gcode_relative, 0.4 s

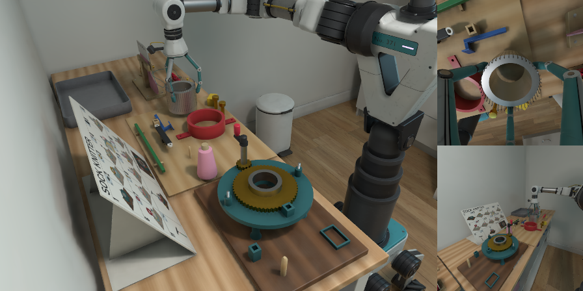R 412 -584 93, 0 0 -100, -79 -61 0, 103, tips 0 -57 199, 50 29 200, -50 30 200. Base. Camera 863 452 648, -41 -70 -58, -85 53 -5

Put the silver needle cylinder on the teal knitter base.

G91 G1 X1.9 Y13.3 Z89.8 A0.0 B0.0 C0.0 S88.1
